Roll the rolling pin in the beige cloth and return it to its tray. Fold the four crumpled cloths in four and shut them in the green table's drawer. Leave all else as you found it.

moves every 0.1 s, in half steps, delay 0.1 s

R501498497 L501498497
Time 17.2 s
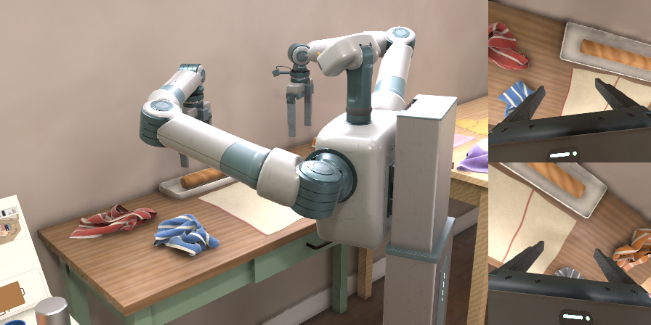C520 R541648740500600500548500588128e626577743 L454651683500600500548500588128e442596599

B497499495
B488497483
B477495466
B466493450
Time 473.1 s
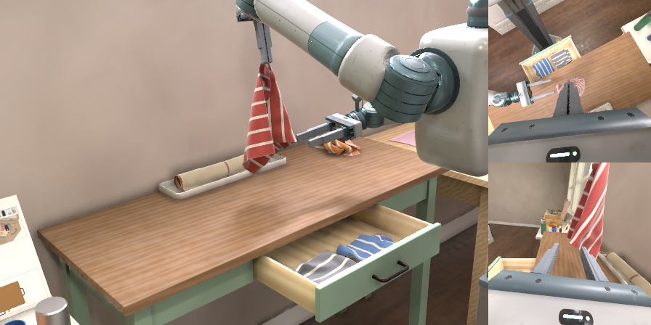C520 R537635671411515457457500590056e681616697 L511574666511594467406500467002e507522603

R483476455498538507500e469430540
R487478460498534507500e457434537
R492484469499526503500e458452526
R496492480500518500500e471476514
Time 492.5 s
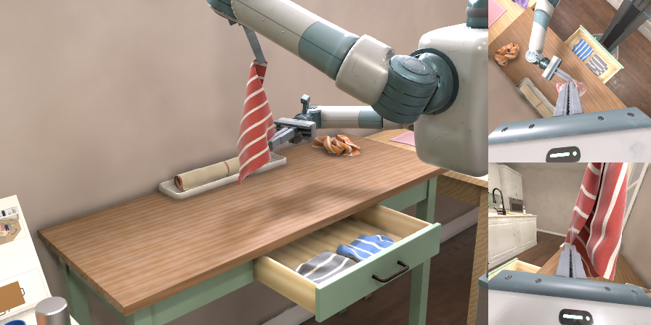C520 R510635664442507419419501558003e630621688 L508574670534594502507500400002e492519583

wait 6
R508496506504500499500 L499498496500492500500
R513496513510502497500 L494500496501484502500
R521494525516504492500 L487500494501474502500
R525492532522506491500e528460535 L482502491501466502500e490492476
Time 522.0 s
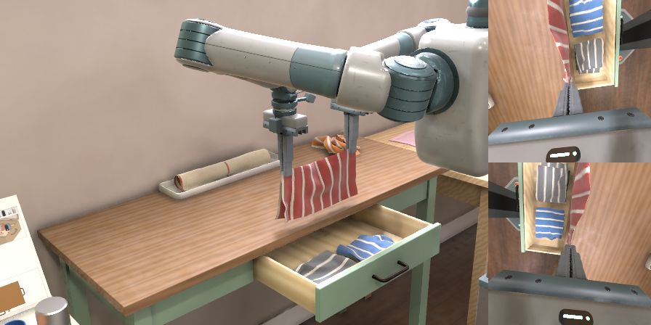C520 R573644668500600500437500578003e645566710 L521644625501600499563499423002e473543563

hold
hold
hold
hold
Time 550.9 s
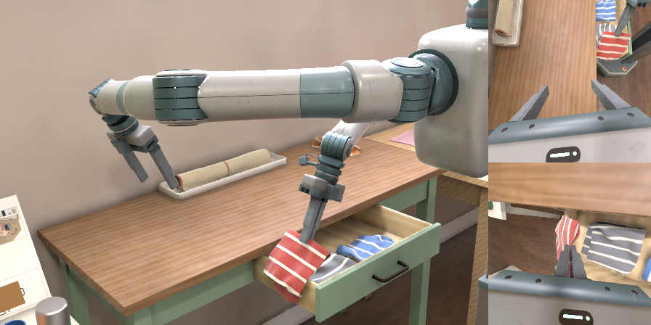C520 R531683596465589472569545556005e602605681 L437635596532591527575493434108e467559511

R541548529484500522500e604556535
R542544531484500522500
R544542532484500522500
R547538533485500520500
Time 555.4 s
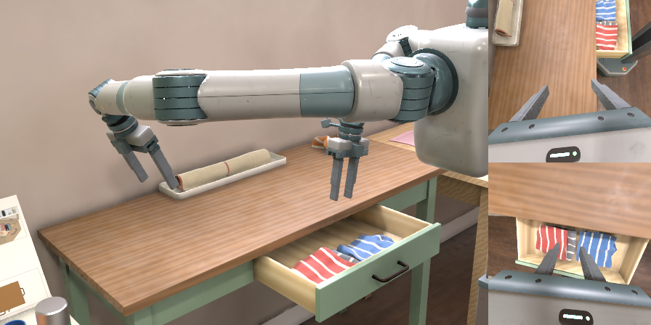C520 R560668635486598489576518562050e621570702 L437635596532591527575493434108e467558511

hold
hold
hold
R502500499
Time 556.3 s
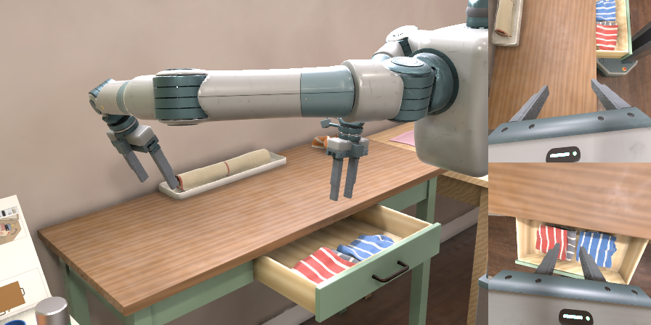C520 R560668635486598489576518562050e621570702 L438635596532591526575493434108e467558511

R555458577505484496500 L596498536496504508489
R561452589505480496500e580438526 L610498542494506508500
R562450593507478496500 L617500544495506510494
R560450592507478496500 L617502544495506510500e497484524
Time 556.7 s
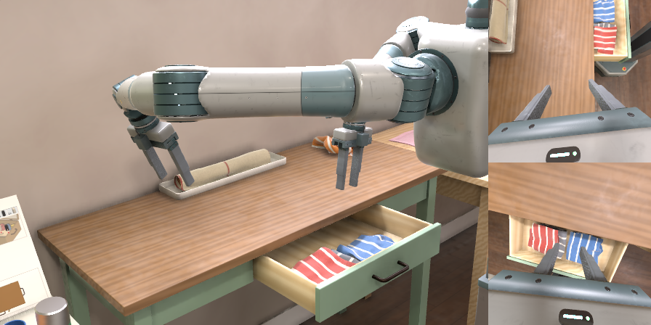C520 R567662646489599490571515569053e632563707 L450635602529593524573494432096e468556510

R558452588507478496503 L617504542495506510494e497480530
R558454586506478494500 L617504542496506508500
R557456584506478494500 L616506540494506508494
R555458583506478494500 L616506540494506508500
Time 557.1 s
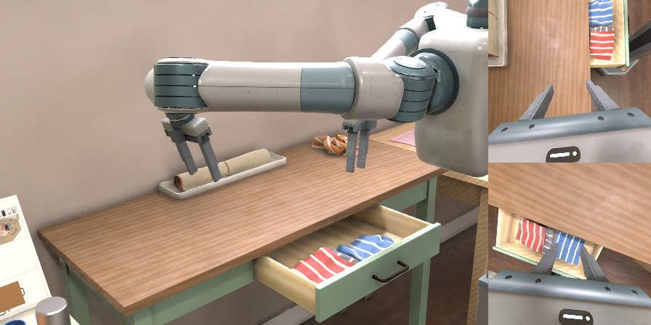C520 R576655661492599493562511577056e646554710 L469636609525595520571496430084e467553513

R552458582505478496500 L616506538494506508494e497484566
R549460579507478496500 L617508537496506508500e498480572
R546464577507480496503 L617508535496506508494
R545466572507480496500 L618510533494506508500
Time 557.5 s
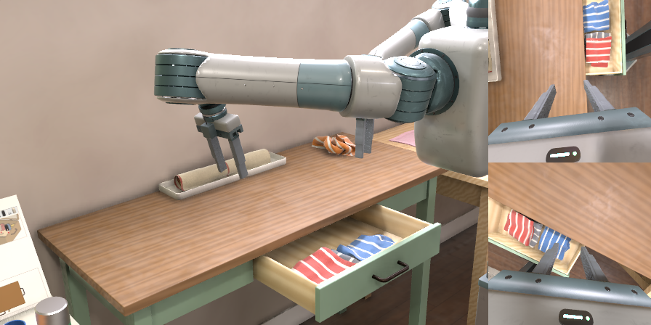C520 R584648674495600495552507585056e659549711 L487638615520597516569497428072e467551522

R541468569506478494500 L616508533494506508494
R540470565506478494500e542480495 L616510532494506508500e508480603
R537474562507478496504e539482496 L616510532496506508500
R534476558505480503500e553490495 L617512529496506508500
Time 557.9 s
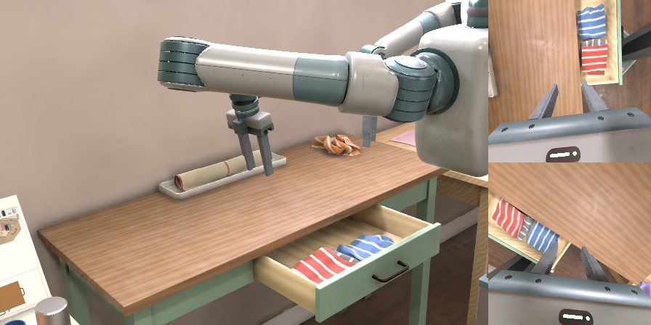C520 R591643686499600498542502591059e668545711 L505639621516598512567498426060e467548536

R531478555506480511504e570498494 L619512528496504508497
R529478556503480516500 L623514527496502506500
R527478556504480520503 L626516526496502506500
R525478557502480520500 L630520525
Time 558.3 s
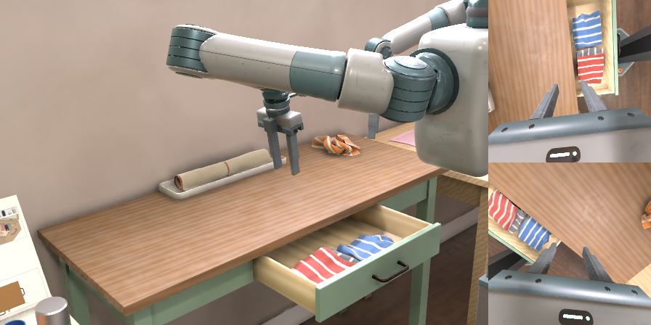C520 R595640695495600500531501595067e678544710 L524642627512599510565500424057e471544555

R522478556502480520503 L632524524497502505497
R520478554502482520500 L633528522497502505500
R519480553504482520503 L633530522497502505500e575516640
R517480551504482520500 L633532520497502503500e582520633
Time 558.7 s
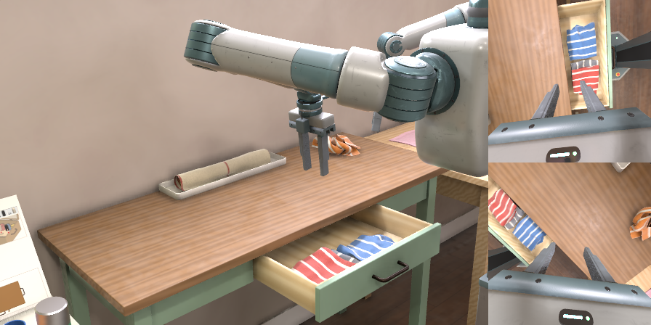C520 R599637705484599500520503598073e692547707 L545645631509599507565500424054e478546576

R516480549504480520503 L631534520497502503497
R513480546502480520500 L628538517495500504500
R512482542502480520504 L623540516495500504500
R509484539503480522500 L619542516497500505500
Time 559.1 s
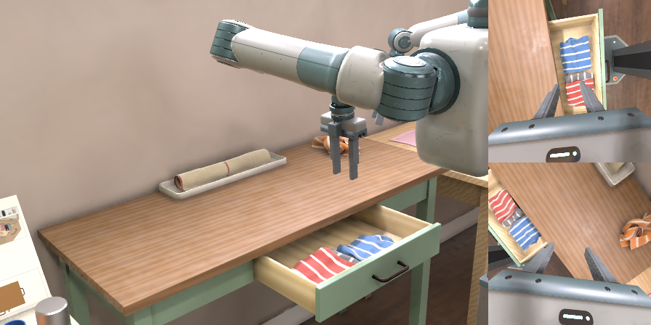C520 R602634714473596499509503600079e703550705 L566651635506600505564500423051e492549597

R507484535503482522503 L614546515497502505497
R504486530503482522500 L606548516497502505500e601544585
R500486525502482520503 L597550514497502505500e598546573
R496488520504480520500e513514494 L586552512497502503500e591546561
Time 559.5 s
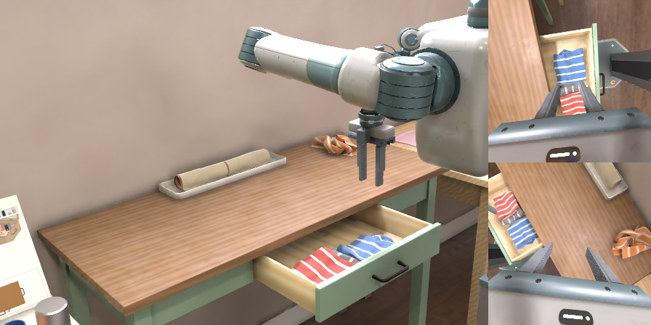C520 R603632720462592496498503600086e710553702 L584659638503600502564500423048e508556614

R494490513502480520506e515510493 L577556511497502503500
R490492508502480520500e511514496 L566562510
R486492502501482521506 L560570510499500503497
R482494497498482520500 L552584510
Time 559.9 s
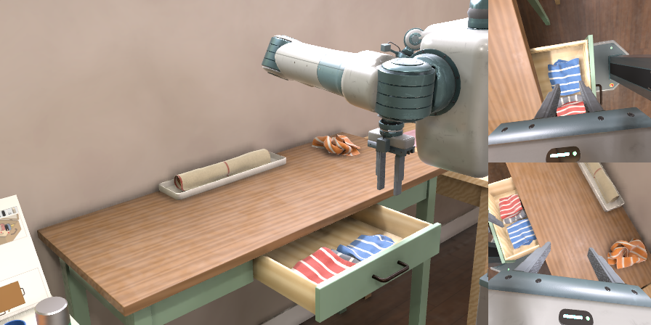C520 R602630723453588493486501599095e714555700 L598668641501600500563499422048e523563623

R479496494496482520506 L547598510e549602514
R476494491496480520500 L540612508e530640494
R473494488495480518503e489516506 L533618506e521656480
R474492485497484516500 L527608504e522640476
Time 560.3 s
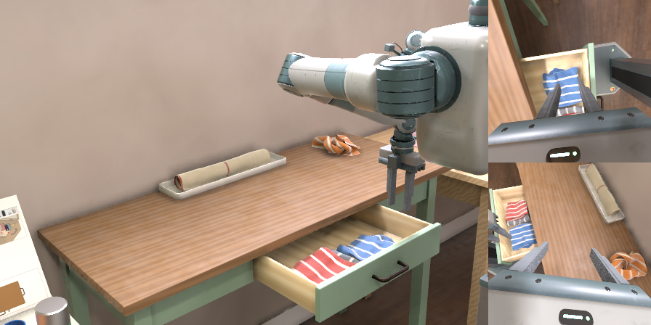C520 R600630723444582486476501597107e714559700 L606683643500600499563500422045e531578626

R479494486498488513500 L518588503e517608475
R487496487 L510554499e511568482
R493496492499496504500 L506526498
L501508497
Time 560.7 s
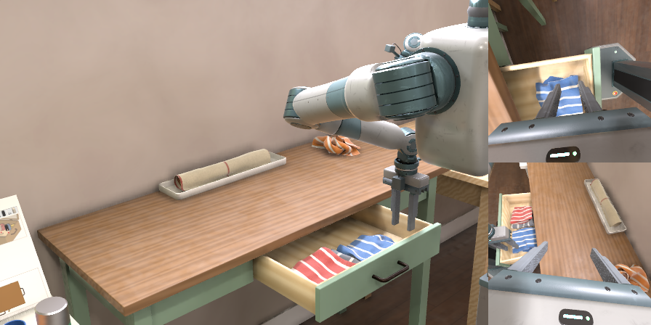C520 R596629721439577480468500595110e713560701 L609698644500600499563499422045e534598623

hold
hold
hold
hold
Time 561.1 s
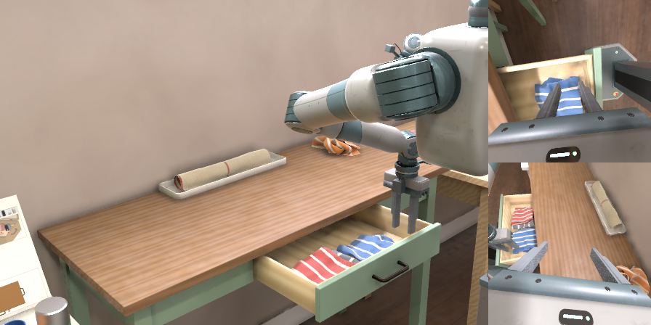C520 R596629721439577479467500595110e713560701 L609700644500600500563500422045e534599622

hold
R500496494 L497498497
hold
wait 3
L499498496500508500500
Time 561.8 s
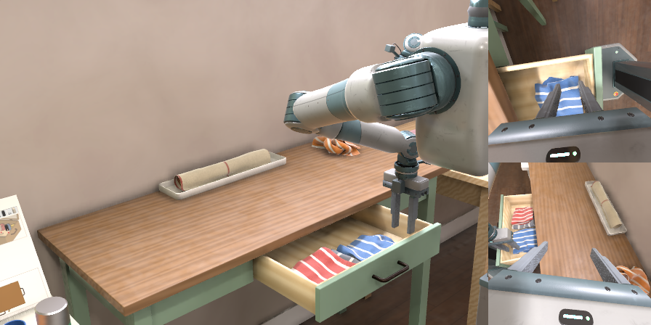C520 R596629721439577479468500595110e713560701 L609700644500600500563500422045e534599622

L499500496500516500500
L501500496500530500500
L503500495500538500500e504504501
L504500494500546500500e501514496
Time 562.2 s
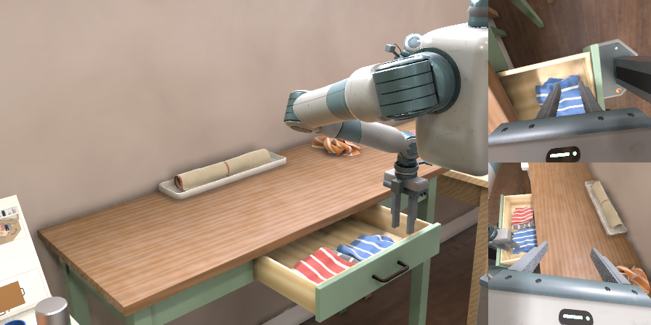C520 R596629721439577479468500595110e713560701 L609700644500600500555500417045e534599622

L504500494500548500497
L504502494502548499500
L503504495502548499500e504508499
L504504494500548500500
